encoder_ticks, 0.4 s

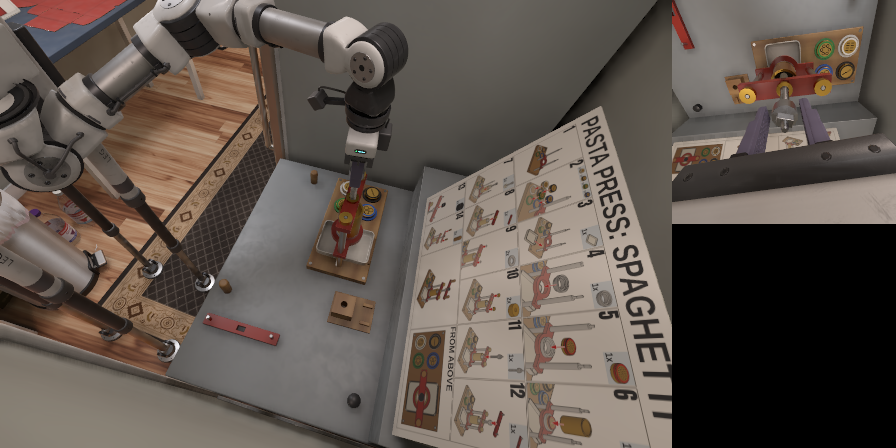R joints -58 114 88 77 67 97 -28, 787 160 309, 0 0 -100, -11 99 0, 38. Torso joints 608. Camera 834 -251 753, -10 54 -84, 96 27 6
1389,3344,3049,2929,2808,3151,1732,38,608

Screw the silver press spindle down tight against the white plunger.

1385,3355,3059,2933,2798,3139,1123,38,607
